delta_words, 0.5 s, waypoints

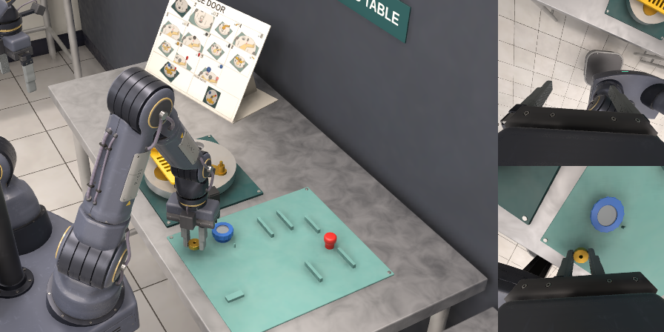R -116 1143 1232, 0 100 0, 96 0 -29, 27. L -538 864 1496, 0 100 0, 70 0 -72, 110. Base. Camera 1172, 0 60 80, 100 -1 0

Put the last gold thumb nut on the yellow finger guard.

R left 11 up 57 away 38 ccw 60 close 6 L right 0 tipaway 0 B500500500
